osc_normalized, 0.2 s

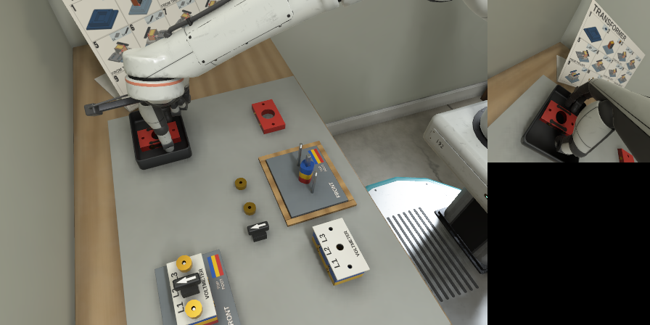R 746 -296 838, 0 0 -100, -1 -100 0, 75, tips 21 18 176, 34 118 178, 9 111 177, -14 57 89, -31 56 83. Camera 712 295 1426, -15 -59 -79, -95 30 -5

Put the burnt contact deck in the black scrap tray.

[-0.003, -0.002, 0.028, 0.000, 0.000, 0.000, -0.07, 0.000, 0.010, 0.000, 0.000, 0.000, 0.000, 0.000, -0.010, -0.001, 0.001, -0.004, 0.024, 0.000, 0.000, 0.000]
